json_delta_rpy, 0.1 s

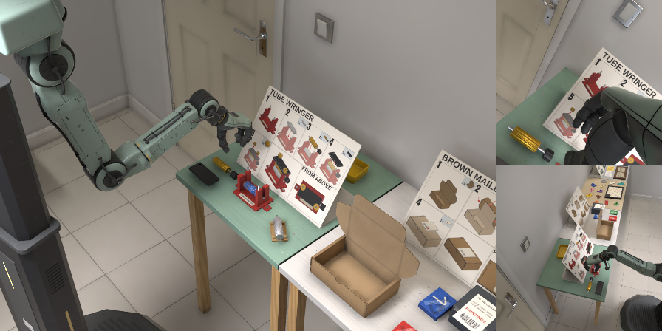R 609 -118 156, 0 0 -100, 98 -19 0, 40, tips 19 27 149, 31 85 150, 8 86 150, -13 48 80. Base. Camera -604 -1173 1479, 58 48 -66, 63 -78 0

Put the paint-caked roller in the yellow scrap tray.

{"arm": {"position": {"x": -5.6, "y": -21.2, "z": -4.7}}}
